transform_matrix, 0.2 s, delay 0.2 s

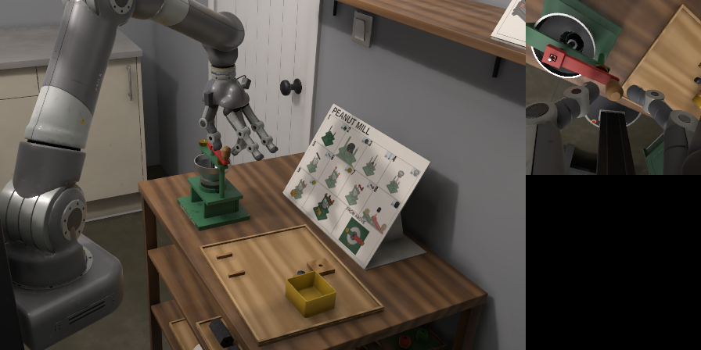R 626 139 236, 1 -5 -100, 10 -99 5, 34, tips 0 -30 176, 30 123 159, 0 27 178, -30 125 157. Camera -350 -863 855, 67 60 -45, 68 -73 4
matrix: 0.995 0.103 0.012 0.626 0.104 -0.993 -0.051 0.139 0.006 0.052 -0.999 0.236; gripper: 0.034; thumb: 0.000 -0.030 0.176; index: 0.030 0.123 0.159; middle: 0.000 0.027 0.178; ring: -0.030 0.125 0.157

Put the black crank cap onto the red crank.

matrix: 0.994 0.112 0.013 0.625 0.112 -0.992 -0.051 0.128 0.007 0.052 -0.999 0.283; index: 0.030 0.125 0.157; middle: 0.000 0.027 0.177
